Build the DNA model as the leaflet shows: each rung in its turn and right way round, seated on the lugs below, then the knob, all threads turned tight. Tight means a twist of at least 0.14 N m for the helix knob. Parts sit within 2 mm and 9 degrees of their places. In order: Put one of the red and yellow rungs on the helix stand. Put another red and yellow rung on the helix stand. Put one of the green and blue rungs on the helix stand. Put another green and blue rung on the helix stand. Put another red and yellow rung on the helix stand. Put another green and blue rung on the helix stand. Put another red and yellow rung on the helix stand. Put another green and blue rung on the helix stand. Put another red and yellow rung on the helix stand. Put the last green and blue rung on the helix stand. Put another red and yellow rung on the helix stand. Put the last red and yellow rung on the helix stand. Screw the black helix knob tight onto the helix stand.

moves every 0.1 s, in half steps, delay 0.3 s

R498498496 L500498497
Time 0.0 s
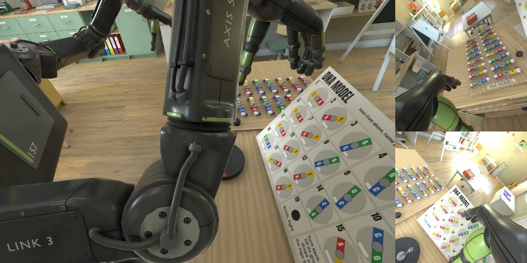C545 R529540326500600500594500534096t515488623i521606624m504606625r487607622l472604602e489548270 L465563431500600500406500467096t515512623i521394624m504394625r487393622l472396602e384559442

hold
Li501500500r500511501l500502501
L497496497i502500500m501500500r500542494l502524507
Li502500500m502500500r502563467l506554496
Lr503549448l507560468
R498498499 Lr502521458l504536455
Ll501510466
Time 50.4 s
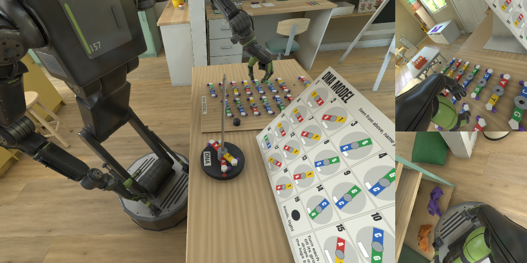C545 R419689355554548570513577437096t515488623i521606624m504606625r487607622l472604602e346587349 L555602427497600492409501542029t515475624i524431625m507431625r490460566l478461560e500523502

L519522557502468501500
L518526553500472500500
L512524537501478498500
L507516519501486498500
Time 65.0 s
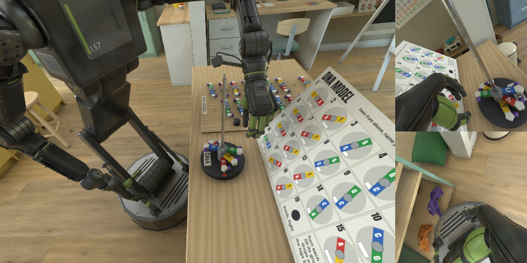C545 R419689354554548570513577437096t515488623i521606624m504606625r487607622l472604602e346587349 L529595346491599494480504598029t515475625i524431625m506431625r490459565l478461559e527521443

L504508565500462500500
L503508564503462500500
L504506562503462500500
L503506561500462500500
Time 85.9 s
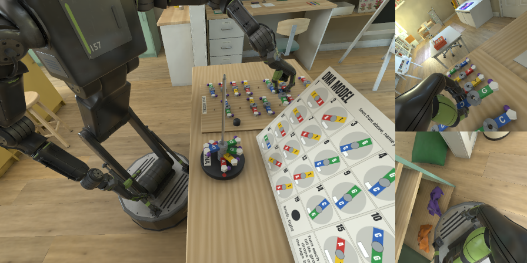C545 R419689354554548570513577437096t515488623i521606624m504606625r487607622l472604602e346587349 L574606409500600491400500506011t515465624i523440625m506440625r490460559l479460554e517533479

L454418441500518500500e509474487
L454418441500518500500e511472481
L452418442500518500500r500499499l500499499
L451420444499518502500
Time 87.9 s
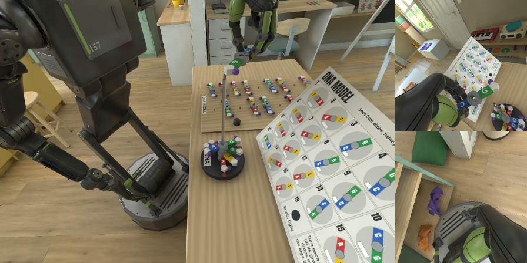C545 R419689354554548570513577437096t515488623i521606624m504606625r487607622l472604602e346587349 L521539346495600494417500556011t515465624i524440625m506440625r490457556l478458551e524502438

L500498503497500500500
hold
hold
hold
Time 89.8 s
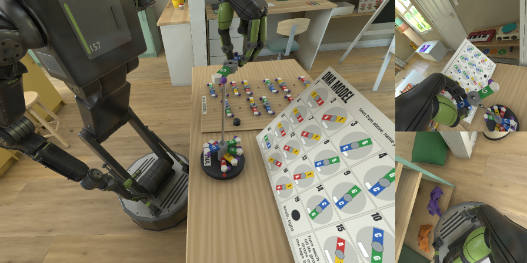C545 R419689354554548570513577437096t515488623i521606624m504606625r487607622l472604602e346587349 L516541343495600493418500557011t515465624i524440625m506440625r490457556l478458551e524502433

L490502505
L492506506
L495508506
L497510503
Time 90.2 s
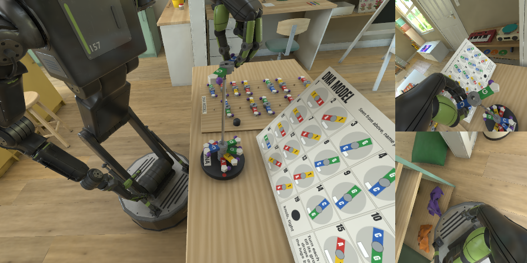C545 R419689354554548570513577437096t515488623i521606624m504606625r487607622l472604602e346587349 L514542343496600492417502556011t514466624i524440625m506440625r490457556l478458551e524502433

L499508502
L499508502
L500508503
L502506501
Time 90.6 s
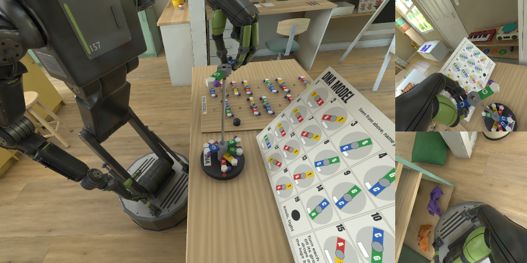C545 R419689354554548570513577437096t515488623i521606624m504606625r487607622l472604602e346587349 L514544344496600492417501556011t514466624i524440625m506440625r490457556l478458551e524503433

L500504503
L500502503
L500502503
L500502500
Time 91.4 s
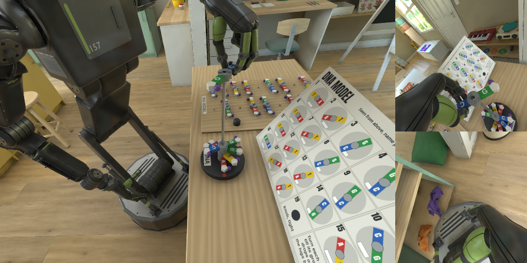C545 R419689354554548570513577437096t515488623i521606624m504606625r487607622l472604602e346587349 L514546344496600492417501556011t514466624i524440625m506439625r490457556l478458551e524505433

L500500503
L498500506
L495502506
L493502505
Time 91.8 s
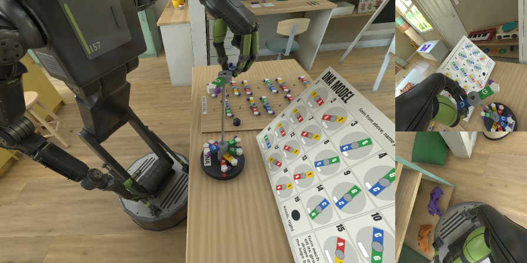C545 R419689354554547570513577437096t515488623i521606624m504606625r487607622l472604602e346587349 L514547344496600492417501556011t514466624i524440625m506440625r490457556l478458551e524505433

L497502503t503482493i498510496
L503502500
L504502498
L503504500
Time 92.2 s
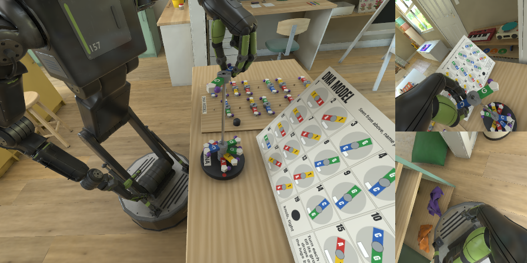C545 R419689354554547570513577437096t515488623i521606624m504606625r487607622l472604602e346587349 L513547344496600491417502556011t515465624i524440625m506440625r490457556l478458551e525506433

L500504500
L499502502
L497502503
hold
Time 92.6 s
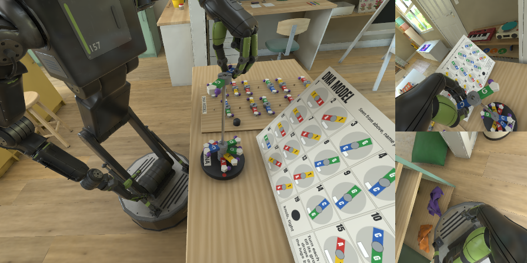C545 R419689354554547570513577437096t515488623i521606624m504606625r487607622l472604602e346587349 L514548344496600492417501556011t515466624i524440625m506440625r490457556l478458551e525506433

hold
L499502502
L499524502e502506501
L500552500
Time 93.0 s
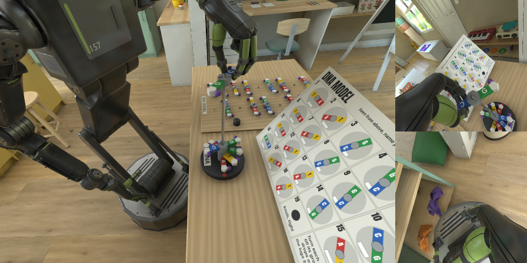C545 R419689354554547570513577437096t515488623i521606624m504606625r487607622l472604602e346587349 L514549344496600492417501556011t515466624i524440625m506440625r490457556l478458551e525507433

L502572501500502500500
L502584501
L502588501500502500500
L500586500500502500500e503544500
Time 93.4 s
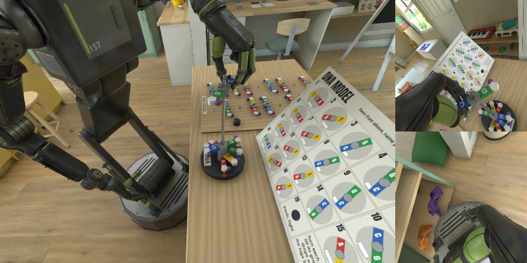C545 R419689354554547570513577437096t515488623i521606624m504606625r487607622l472604602e346586349 L514557344496600492417501556011t515466624i524440625m506440625r490457556l478458551e525509433

L500586500498504499500e498542499
L502586501e498546496
L502584501500502500500
L500580503
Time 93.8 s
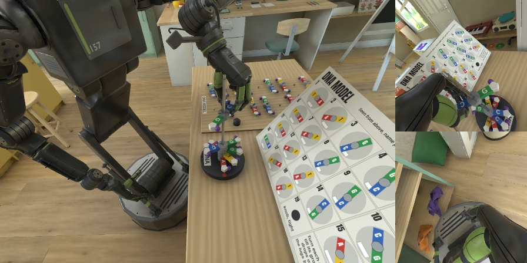C545 R419689354554548570513577437096t515488623i521606624m504606625r487607622l472604602e346587349 L514575344496600492418501558011t515466624i524440625m506440625r490457556l478458551e526519433

L500566503500502500500
L502550501
L500530503
L500514503500496500500
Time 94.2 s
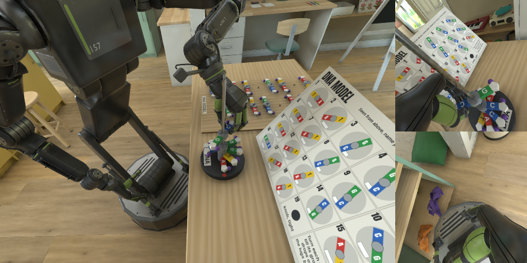C545 R419689354554548570513577437096t515488623i521606624m504606625r487607622l472604602e346587349 L514593344495600492419501559011t515466624i524440625m506440625r490457556l478458551e526529432

L499506502500490500500
L497504503500486500500t501482494e498504490
L497502503498488499500
L499500502500492500500
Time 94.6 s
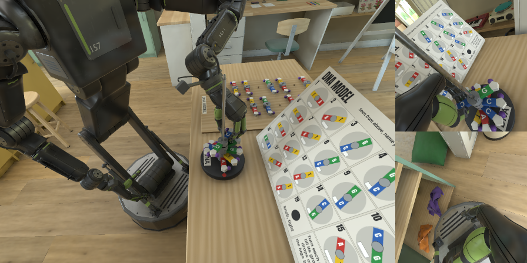C545 R419689354554547570513577437096t515488623i521606624m504606625r487607622l472604602e346587349 L514600344495600492419501558011t515466624i524440625m506440625r490457556l478458551e525534432

L500500503500502500500
L502498501500510500500
L502498501500510500500
hold
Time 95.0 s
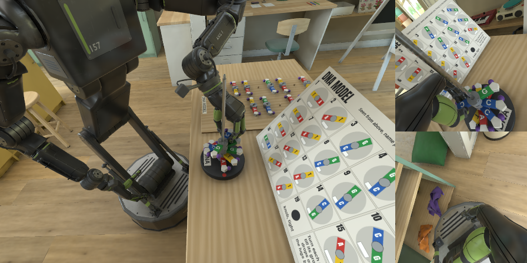C545 R419689354554547570513577437096t515488623i521606624m504606625r487607622l472604602e346587349 L513600344496600492415501552011t514466624i524440625m506440625r490457556l478458551e524535430

hold
Lt501486496i498508498m500507497
Lt500495499i499503499m500503499
Lt500501500i500499500m500499500
Lt500503500i501497500m500497500
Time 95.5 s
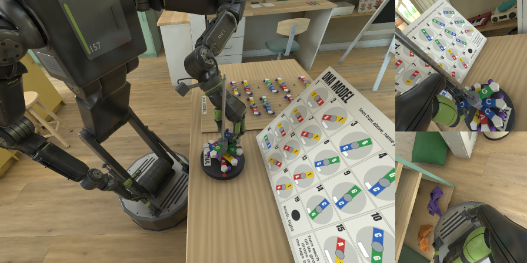C545 R419689354554547570513577437096t515488623i521606624m504606625r487607622l472604602e346587349 L514600344496600492418501557011t514466624i524440625m506440625r490457556l478458551e525535431

Lm500497500
hold
L500496500t500505500i500495500m500495500r500501502l500501502
L502480504t500506500i500494500m500495500r500501504l500501503
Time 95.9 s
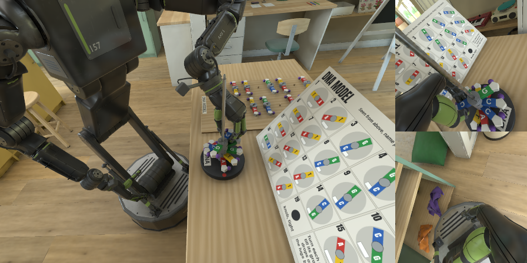C545 R419689354554548570513577437096t515488623i521606624m504606625r487607622l472604602e346587349 L514600344496600492418501557016t514469624i524437625m506437625r490457556l478458551e525535431

L503462508t501505500r501503505l501503504e505476510
L514448520500496500500r500501506l501501505e507466522
L525446535500492500500m500499500e508464539
L543456554500488500500r500499503l500500503e507470559
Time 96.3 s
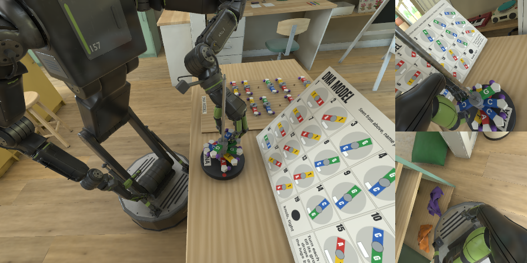C545 R419689354554547570513577437096t515488623i521606624m504606625r487607622l472604602e346587349 L514596345496600492418501557027t514474624i524432625m506432625r490459560l478460554e525532433

L560470565500486500500r500500502e503478572
L572488566500484500500r500500502l500500502e499486571
L579504564502484501500l501500501
L582514561502484501500
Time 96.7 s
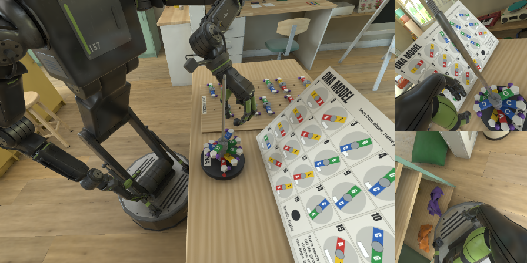C545 R419689354554547570513577437096t515488623i521606624m504606625r487607622l472604602e346587349 L523587355497600491413501550029t515475624i524431625m506431625r490459564l478461558e526526444

L582518558500484500500
L582516558500484500500
L582516561500484500500e490502542
L581516560500484500500e491498535
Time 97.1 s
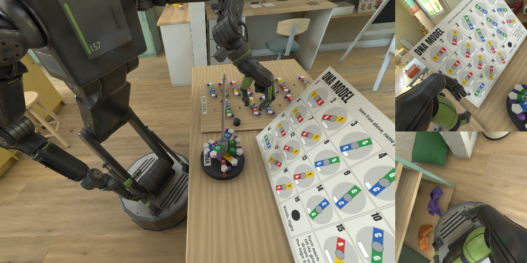C545 R419689354554548570513577437096t515488623i521606624m504606625r487607622l472604602e346587349 L538589366496600492408500540029t515475624i524431625m506431625r490459566l479461559e526526454

L581516560501484498500e491502532
L581518560501484498500e493502523
L581518560500484500500
L581514560498484499500
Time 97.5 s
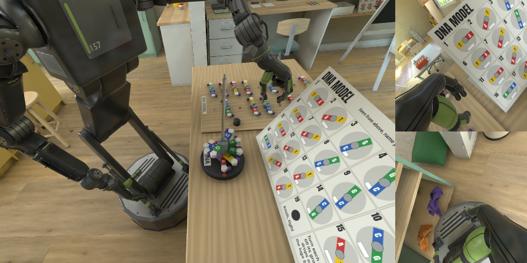C545 R419689354554548570513577437096t515488623i521606624m504606625r487607622l472604602e346586349 L556593379497600491404500529029t515475624i524431625m506431625r490459566l479461559e524527464

L581514560498484499500
L580516557501484498500
L579518559501482498500e501504496
L576520556500482500500e505506486
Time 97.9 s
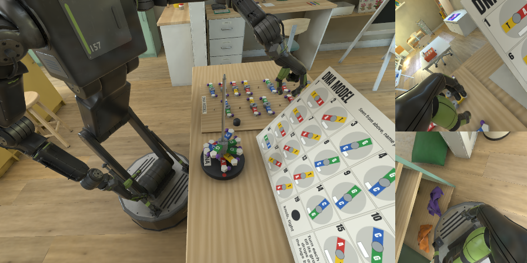C545 R419689354554548570513577437096t515488623i521606624m504606625r487607622l472604602e346587349 L577598393498600491401500516029t515475624i524431625m506431625r490459566l479461559e522528469

L573522553500482500500e506512478
Re503500505 L564528545501486498500
L554532539501490498500
L539530529500492497500
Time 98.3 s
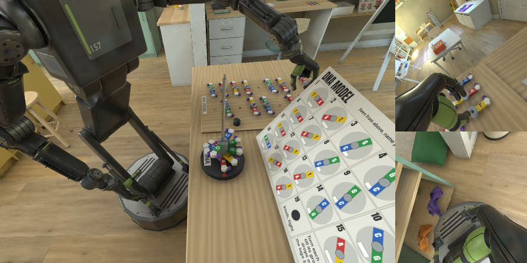C545 R419689355554548570513577437096t515488623i521606624m504606625r487607622l472604602e346587349 L592602404499600491400499505029t515475624i524431625m506431625r490459566l479461559e522529467

L527522521500492497500
L513512509
hold
hold
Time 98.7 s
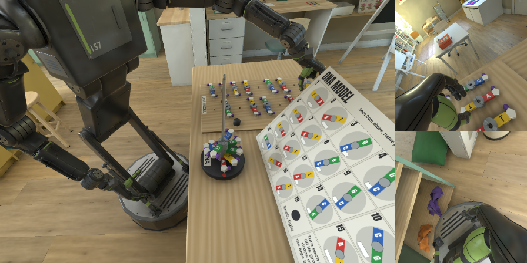C545 R419689355554548570513577437096t515488623i521606624m504606625r487607622l472604602e346587350 L603609411500600491400500497029t515475624i524431625m506431625r490459566l479461559e523534462

hold
hold
hold
hold
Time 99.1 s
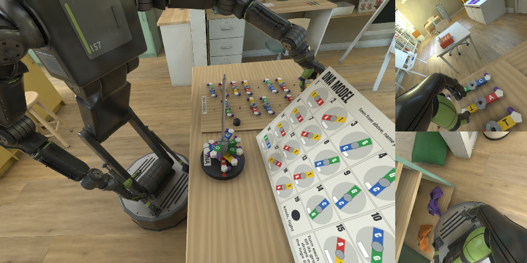C545 R419689354554548570513577437096t515488623i521606624m504606625r487607622l472604602e346587350 L604610412501600491400500496029t515475624i524431625m506431625r490459566l479461559e523535461

L497496497
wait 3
L498516499500502500500
L497534497500504500500
L497538497500504500500
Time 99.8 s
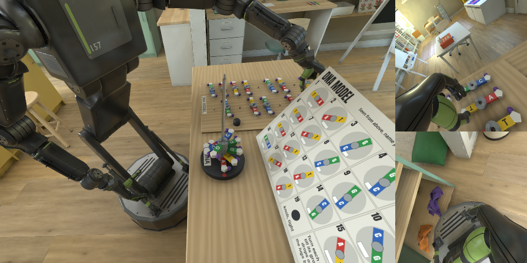C545 R419689354554548570513577437096t515488623i521606624m504606625r487607622l472604602e346587350 L604610412501600491400500496029t515475624i524431625m506431625r490459566l479461559e523535461

L498530499500502500500
L497526497
L497520497
L498510499
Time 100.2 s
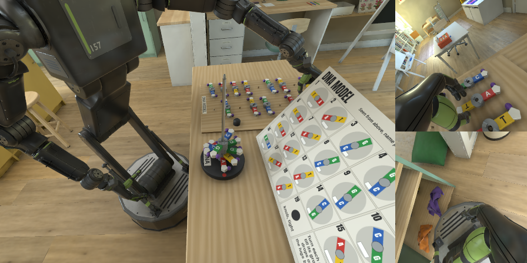C545 R419689354554548570513577437096t515488623i521606624m504606625r487607622l472604602e346587350 L604617411500600491400500498029t515475624i524431625m506431625r490459566l479461559e523539458

hold
hold
Lt500495500i500506500m500505500
Lt500488500i500512500m500511500
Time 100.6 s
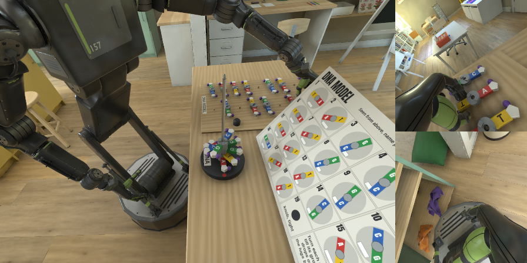C545 R419689354554548570513577437096t515488623i521606624m504606625r487607622l472604602e346587350 L604621411500600491400500498029t515475624i524431625m506431625r490459566l479461559e523541456

Lt500491500i500508500m500508500
Lt500494499i499502499m500502499
Lt501488496i498504498m500504498r500500497l500500498
Lt502481493i498509497m499508496
L497494500i498510496m499509496r500500497l501500497
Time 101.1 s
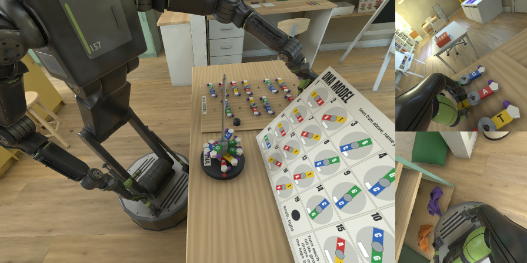C545 R419689354554548570513577437096t515488623i521606624m504606625r487607622l472604602e346587350 L604620411500600491400500498013t515467625i524439625m506439625r490459566l479461559e523541456

L497480500t502482493i498511496m499510496r500500497e502484507
L498462499l501499498e502474513
L494436495i499511497r500500497l500500498e506466521
L487418491l500500498e501460533
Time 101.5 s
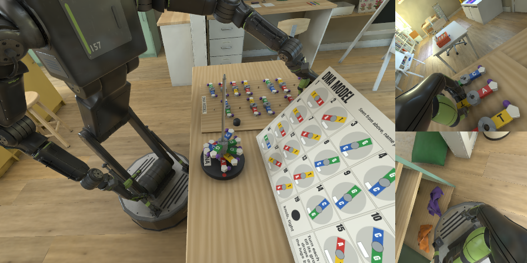C545 R419689354554548570513577437096t515488623i521606624m504606625r487607622l472604602e346587350 L604620411500600491400500498011t515465624i523439625m506439624r490460562l479461557e523541457

L472406481r500499497l500500498e498452536
L458404472
L452404464r500499498l500499498
L451406462
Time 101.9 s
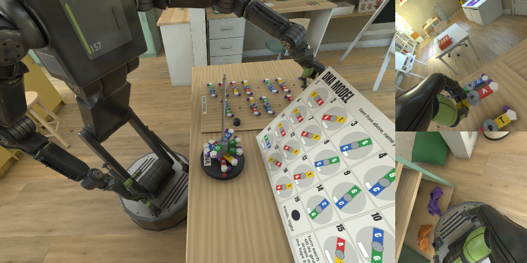C545 R419689354554548570513577437096t515488623i521606624m504606625r487607622l472604602e346587350 L602606410500600491400500498010t515465624i524439625m506440624r490460559l479461554e523534461

L451406462
L449406464t501482493r500499499l500499499e498460506
L448406462e499456502
L448408460
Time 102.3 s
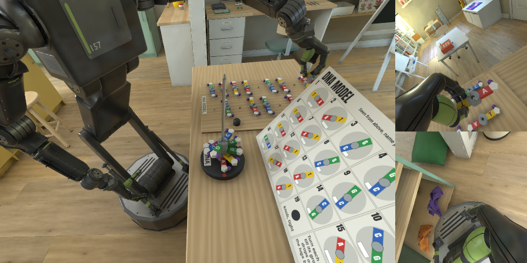C545 R419689354554548570513577437096t515488623i521606624m504606625r487607622l472604602e346587350 L593586403501600491400501498010t515465624i524440625m506440624r490459557l478460552e523525468

L445412457
L443412456
L439416454
L436420452
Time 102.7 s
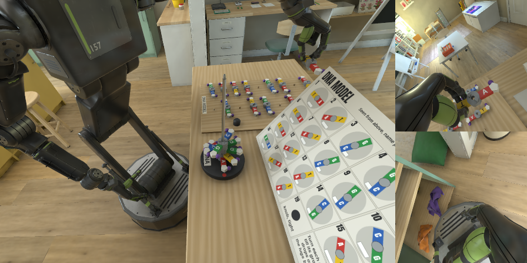C545 R419689354554548570513577437096t515488623i521606624m504606625r487607622l472604602e346587350 L582567395501600492400501498010t514465624i524440625m506440624r490458556l478459551e522516468

L431428448e502460470
L427436444499500502500e502458464
L421448441
L418460439
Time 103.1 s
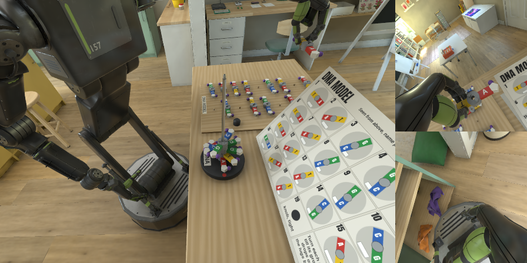C545 R419689354554548570513577437096t515488623i521606624m504606625r487607622l472604602e346587350 L569549386501600491400501498010t514465624i524440625m506440624r490458556l478459551e523510465

L415474436
L413482435e500474436
L412490436e497472434
L414494438
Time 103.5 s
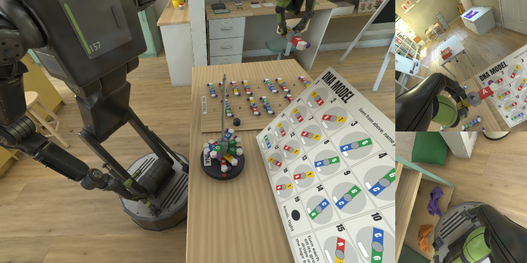C545 R419689354554548570513577437096t515488623i521606624m504606625r487607622l472604602e346587350 L549539372501600491400500498010t514465624i524440625m506440624r490458556l478459551e523501452

L419498440
L424502444
L427506447500502503500e482470436
L430508449e477466438
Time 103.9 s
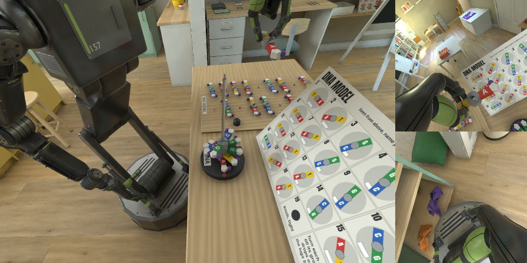C545 R419689354554548570513577437096t515488623i521606624m504606625r487607622l472604602e346587350 L533538360501600491400501498010t514465624i524440625m506440624r490458556l478459551e523497441

L441506459e479478445
L455506469e482484457
L478502486
L494498498
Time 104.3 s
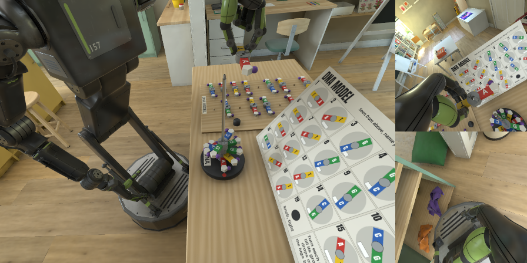C545 R419689354554547570513577437096t515488623i521606624m504606625r487607622l472604602e346587350 L516540348500600492400500499010t514465624i524440625m506440624r490458556l478459551e518491424

hold
hold
hold
hold
